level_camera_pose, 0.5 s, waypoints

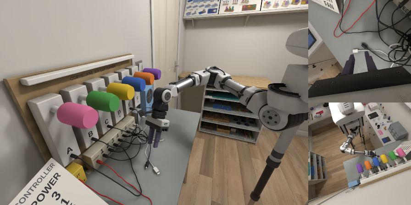R -17 440 489, -21 91 -36, -62 16 77, 31. Base. Camera 1391, -1 43 90, 100 2 0
R496610372479591464438516577031 B500500500

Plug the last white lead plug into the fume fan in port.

R499618368493594468406505534031
